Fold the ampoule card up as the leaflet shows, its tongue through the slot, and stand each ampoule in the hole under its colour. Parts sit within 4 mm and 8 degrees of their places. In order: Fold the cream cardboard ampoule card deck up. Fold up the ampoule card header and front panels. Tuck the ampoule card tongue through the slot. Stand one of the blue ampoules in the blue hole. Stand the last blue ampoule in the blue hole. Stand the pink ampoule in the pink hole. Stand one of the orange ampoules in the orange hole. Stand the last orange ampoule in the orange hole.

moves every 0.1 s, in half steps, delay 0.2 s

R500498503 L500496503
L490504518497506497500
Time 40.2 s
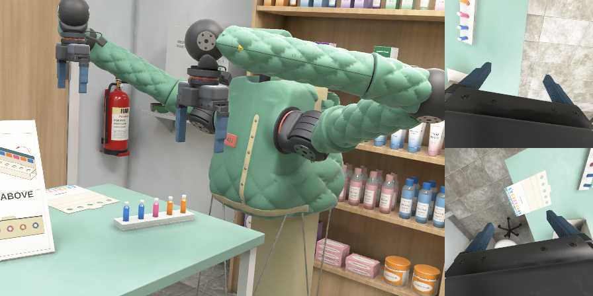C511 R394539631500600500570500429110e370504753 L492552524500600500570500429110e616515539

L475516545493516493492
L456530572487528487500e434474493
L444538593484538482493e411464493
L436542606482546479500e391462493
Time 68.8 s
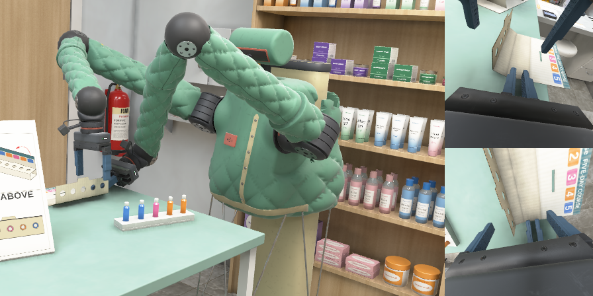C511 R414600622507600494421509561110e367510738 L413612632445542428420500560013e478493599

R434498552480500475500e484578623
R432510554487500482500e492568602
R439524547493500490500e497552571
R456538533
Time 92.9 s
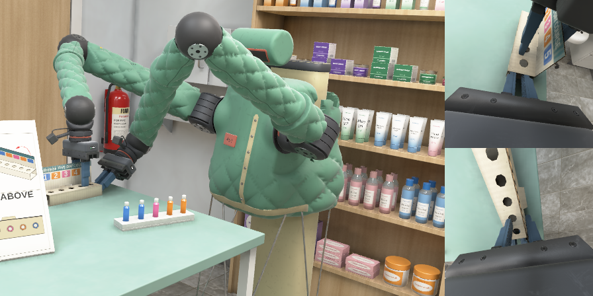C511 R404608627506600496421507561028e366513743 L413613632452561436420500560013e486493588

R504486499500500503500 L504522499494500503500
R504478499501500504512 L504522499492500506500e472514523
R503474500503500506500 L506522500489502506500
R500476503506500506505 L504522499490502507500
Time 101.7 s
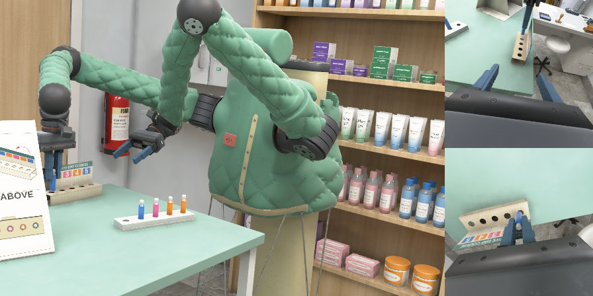C511 R391598603500600500439500421014e364523725 L430591653446545429420501561080e485478607

R504496499
hold
hold
hold
hold
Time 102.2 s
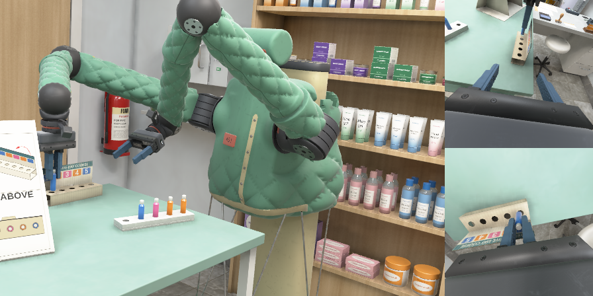C511 R391598603500600499439500421014e364523725 L430591653446545429420501561080e485478607

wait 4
R501496499
R497496497
R497498497
hold
R501502499
R503504500
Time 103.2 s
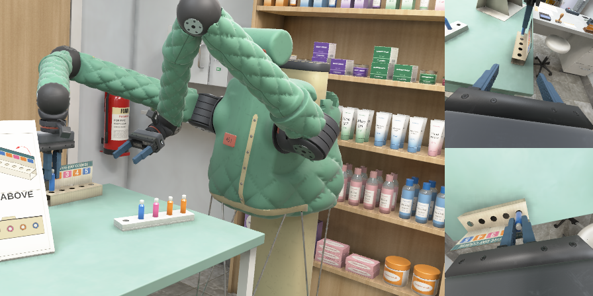C511 R390598603500600499439500421014e364523725 L430591653446545429420501561080e485478607

R503508500
R503508500
R503510500
R503508500
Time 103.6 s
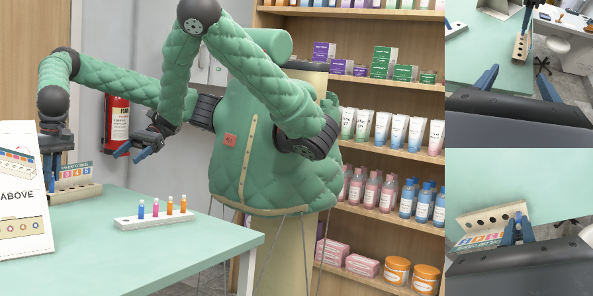C511 R390600603500600499439500421014e364524725 L430591653446545429420501561080e485478607

R503508500
R503508500
R503510500
R503510500
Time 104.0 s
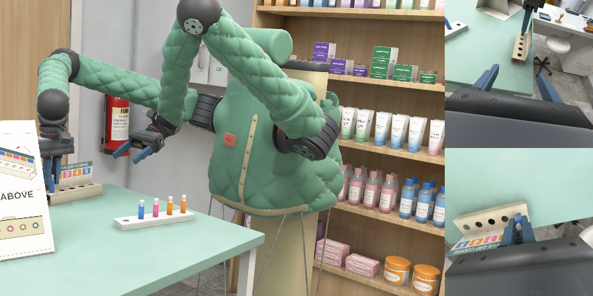C511 R390602602500600499439500421014e364525724 L430591653446545429420501561080e485478607

R503510500
R501508501
R501508501
R503506500500500500510
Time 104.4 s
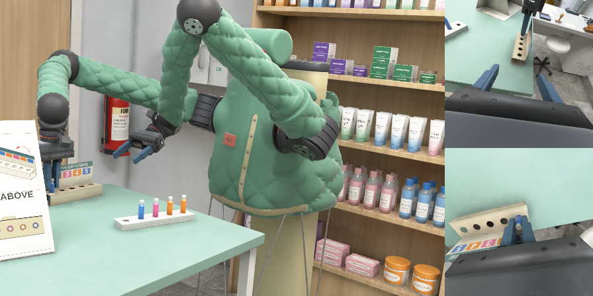C511 R390604602500600499439500421014e363526724 L430591653446546429420501561080e485478607

R503502500500500500508
R503498500
hold
hold
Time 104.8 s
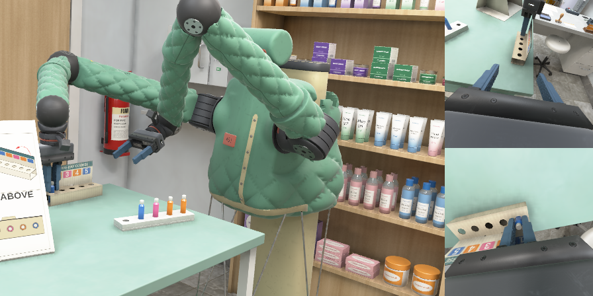C511 R390606603500600499439500421023e363527724 L430591653446546429420501561080e485478607

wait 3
R503474500
R504450499e506482497
R508426497
R521422493
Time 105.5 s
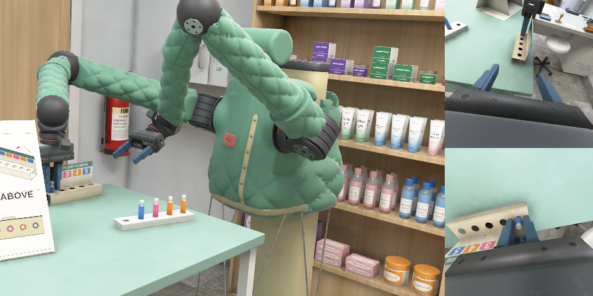C511 R390605603500600499439500421022e363527724 L430591653446546429420501561080e485478607

R551432477
R582454463501500501503e520476441
R610472449e527476419
R619486446e530482414
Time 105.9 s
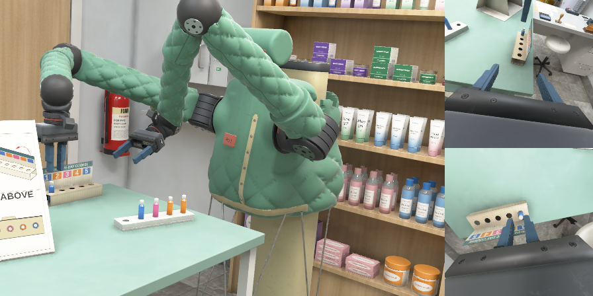C511 R394591601500600499439500421022e366520723 L430591653446545429420501560080e486478607

R624496446e533490408
R624500446e535494405
R626504445e541498400
R622508446e544502402
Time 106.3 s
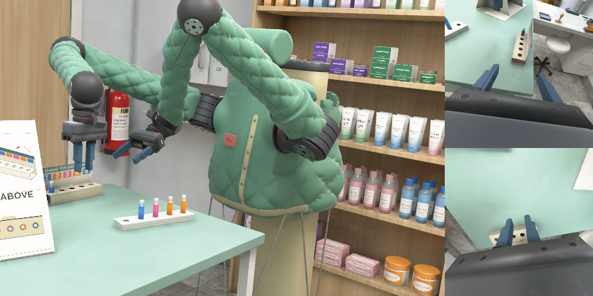C511 R417587590500600500439500421025e372514706 L430591653446546429420501560080e485478607

R626516445499500499503e548506401
R616524449e547514405
R590532460e538520422
R561534473
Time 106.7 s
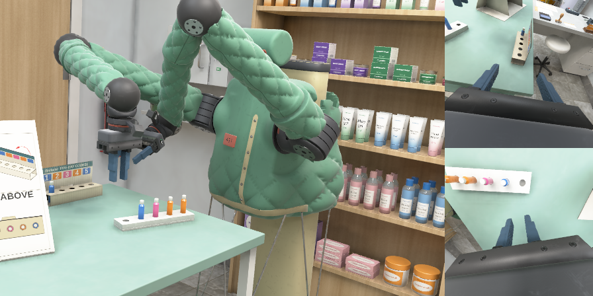C511 R443590578500600500439500421026e382512686 L430591653446546429420501560080e485479607

R530520487
hold
hold
hold
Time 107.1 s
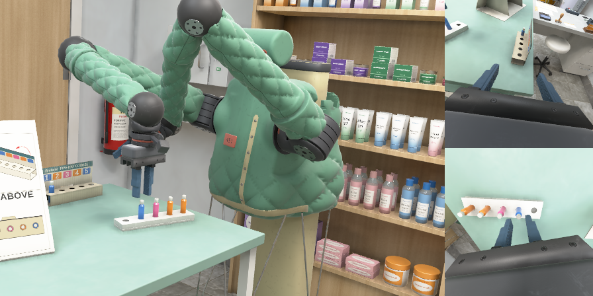C511 R457596572500600500439500421028e388514674 L430591653446546429420501561080e485479607

R503498500
hold
hold
hold
hold
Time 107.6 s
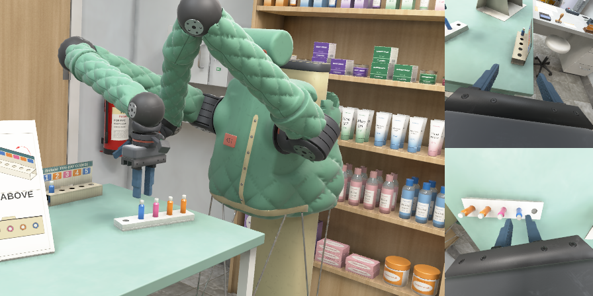C511 R457596572500600499439500421028e388514674 L430591653446545429420501560080e485479607

hold
R501498501
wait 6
R504518499
R504536499
R504542499
